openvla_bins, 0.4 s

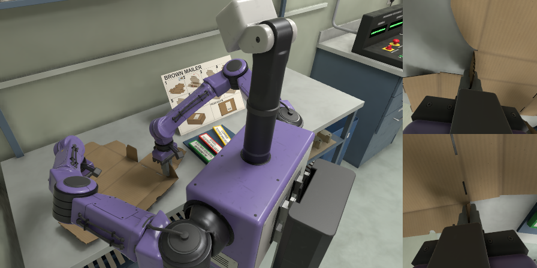R -136 150 1144, 2 82 57, 57 -47 67, 7. L -425 214 1070, 5 78 62, 56 -53 63, 7. Base. Camera 856, -1 -79 -61

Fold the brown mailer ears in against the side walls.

121 125 133 95 157 91 0 128 128 128 128 128 128 1 128 128 128
